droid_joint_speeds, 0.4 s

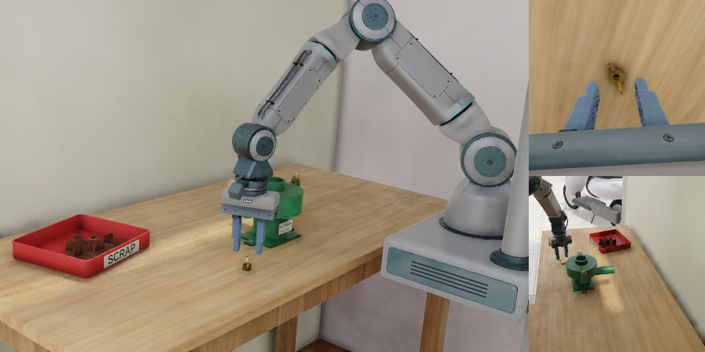R joints -26 42 31 105 -31 42 140, 392 384 51, 0 0 -100, 91 42 0, 38. Torso joints 485. Base. Camera -473 1437 574, 60 -76 -26, -77 -63 6

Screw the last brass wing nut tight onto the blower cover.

[-0.08, 0.13, -0.11, 0.00, -0.07, -0.15, 0.05, 0.66, 0.000, 0.000, 0.000, 0.000]
